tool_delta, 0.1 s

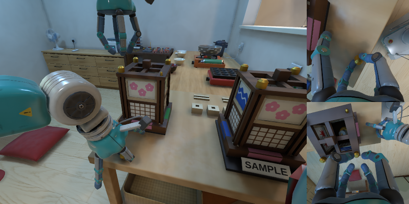R -83 58 374, 0 100 0, -94 0 -35, 27, tips 0 -20 123, 20 0 124, 0 20 123, -20 0 123. L -77 297 242, 22 94 27, 78 -1 -62, 11, tips 0 12 122, 76 0 122, 0 -12 123, -85 0 118. Base. Head -41 30. Camera 313, 0 50 87, 100 0 0

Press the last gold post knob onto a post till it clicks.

R500500500t500501500i499500500m500500500r501500499 L500496499502487498489t500488493m500518490r499500500 B500500500
